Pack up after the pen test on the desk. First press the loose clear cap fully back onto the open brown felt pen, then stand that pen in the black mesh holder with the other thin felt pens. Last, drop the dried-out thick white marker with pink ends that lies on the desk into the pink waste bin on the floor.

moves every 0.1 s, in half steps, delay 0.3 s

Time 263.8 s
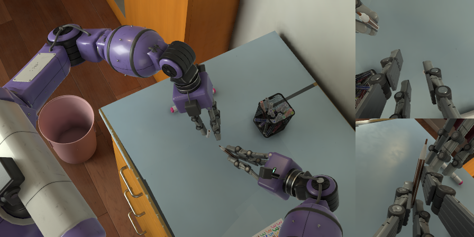C563 R552770359433548557549470582008e550720255 L535772382540588474408540496028e439750430

R491498495508522529500
R490496497508522529500 L500512500
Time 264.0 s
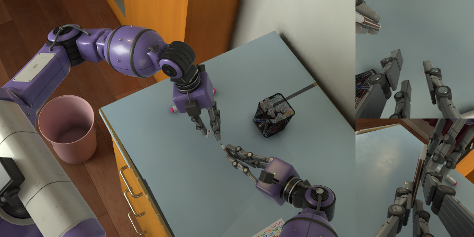C563 R551770359434538564558473577008e550722252 L535772382540588474408540496028e439750430

R491496495509520527500 L498532499
R492498497509520527500 L498542499503500500500
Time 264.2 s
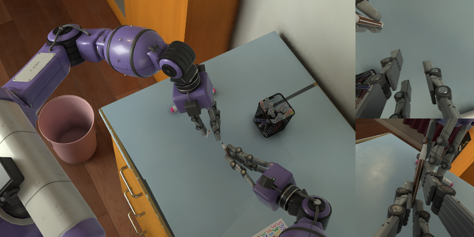C563 R549769359435529570567478571008e549724248 L535772382540588474408540496028e439750430

R492498497508520529500 L500540500
R490498497508518526500 L498534499
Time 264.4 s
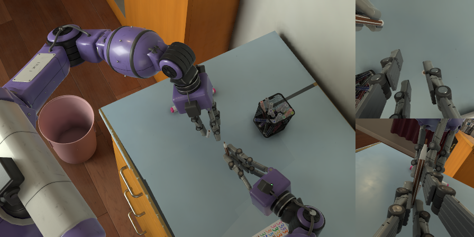C563 R548769358440518578576485563008e547729241 L535775382539588474408540496028e438751430

R492498497507516521500 L500524500
R495498496505510514500 L500514500
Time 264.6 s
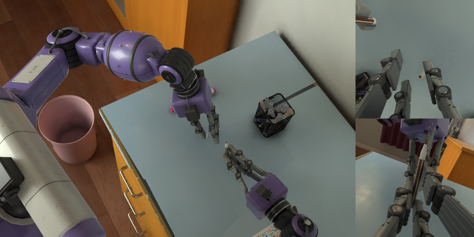C563 R548769358443511582581491558008e546730239 L535779382540588475408540496028e438752429

R497500498501504506500
R499500502
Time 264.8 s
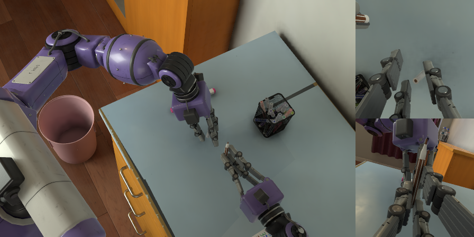C563 R546768358448504585585497552008e545733236 L535782382540588475408540496028e437754429

hold
hold
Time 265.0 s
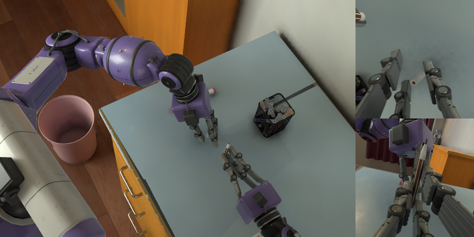C563 R546768357451500587587500549008e544735233 L535784382540588475408540496028e436755429

L500500500500500500472
hold
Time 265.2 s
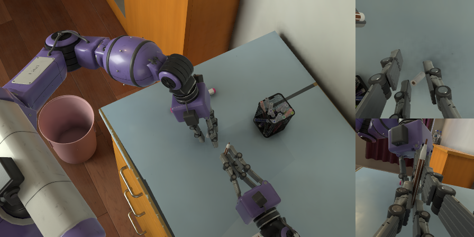C563 R546768358451501587587500549008e544735233 L535784382540588475408540496028e436755429

hold
hold
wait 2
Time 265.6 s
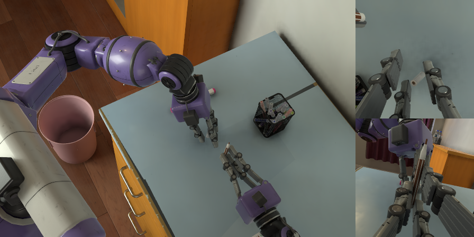C563 R546768358451501587587500549008e544735233 L535784382540588475408540496025e436755429

hold
hold
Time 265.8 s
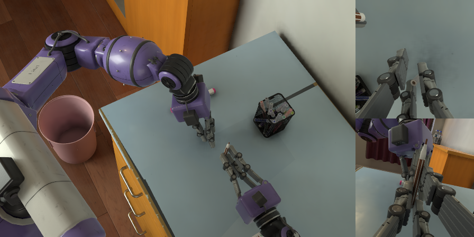C563 R546768358451501587587500549008e544735233 L535784382540588475408540496006e436755429

L500484500
L500452500
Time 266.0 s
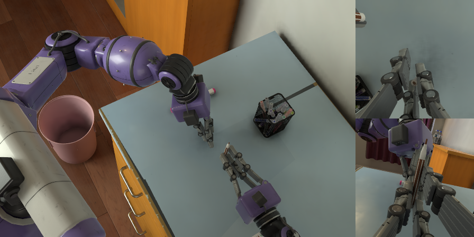C563 R546768358451501587587500549008e544735233 L535784382540588475408540496004e436755429

L500424500
L501408498
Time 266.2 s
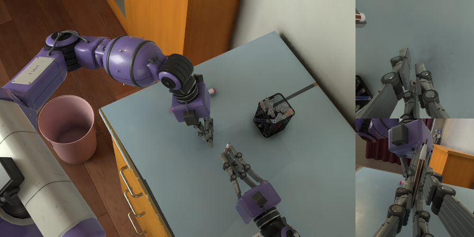C563 R546768358451501587587500549008e544735233 L535784382540588475408540496003e436755429

L501402498
L501400498
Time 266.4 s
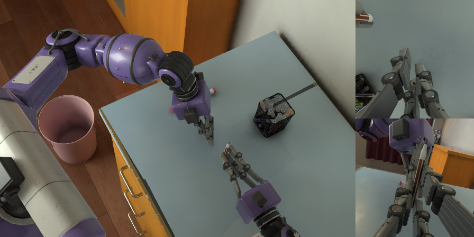C563 R546768358451501587587500549008e544735233 L535779382540588475409540496003e437753429

L502400497
L505400491
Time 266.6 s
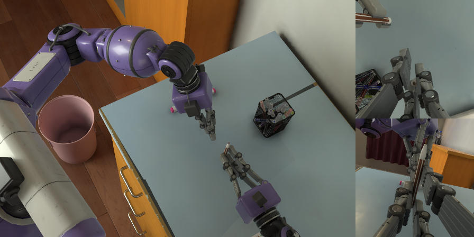C563 R546768358451501587587500549008e544735233 L535769382540588475409540496003e440748430

L509410472
L519428446
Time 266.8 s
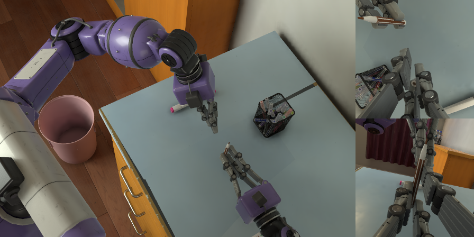C563 R546768358451501587587500549008e544735233 L535757382540588475408540496002e444742430

L526456427
L529484416
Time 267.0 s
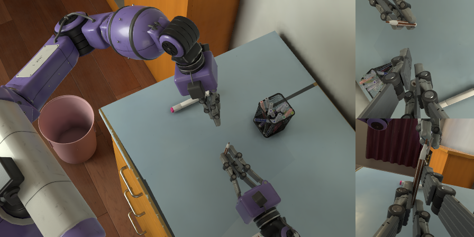C563 R546768358451501587587500549008e544735233 L535746381540588475408540496001e448737430

L526506427
L518518451
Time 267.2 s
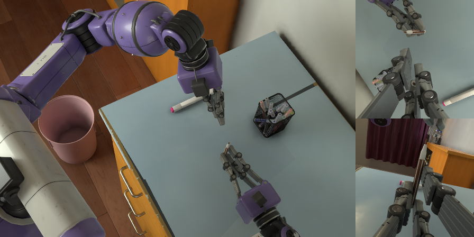C563 R546768358451501587587500549008e544735233 L537738375539588475408540496001e455732428

L508518473
L502510491
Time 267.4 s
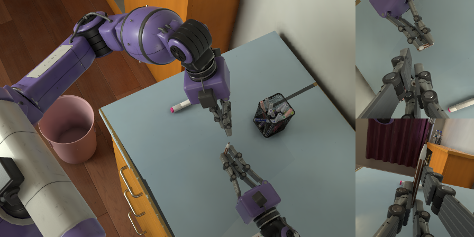C563 R546768358451501587587500549008e544735233 L541736364539589475408540496000e465730422

hold
hold
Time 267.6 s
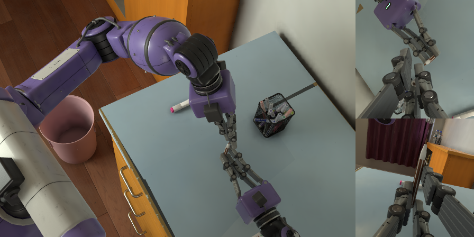C563 R546768358451501587587500549008e544735233 L543737360539589475408540496000e466731421

L500504497511500493500
L501508496519500485500
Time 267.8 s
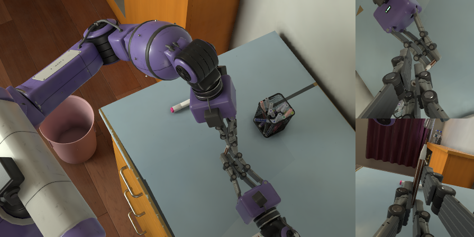C563 R546768358451501587587500549008e544735233 L543739359540588475408540496000e466732420

L501510496514500488500
L501510498
